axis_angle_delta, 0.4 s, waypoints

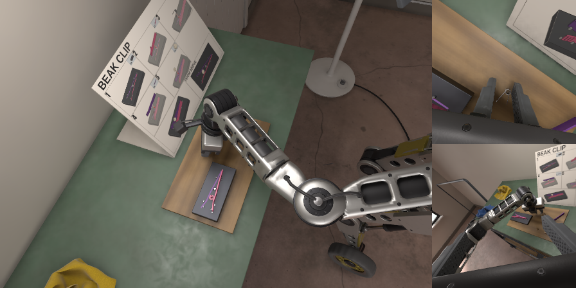R 362 66 418, 36 85 -39, 79 -50 -35, 110. L 589 345 29, 21 14 -97, 56 -83 0, 25. Camera 305 629 797, 31 -36 -88, -83 -55 -6

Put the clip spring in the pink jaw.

right position: 0.0 0.0 0.0
left position: 0.0 -0.7 2.0; rotation: 0.28 -0.60 -0.75 23.5
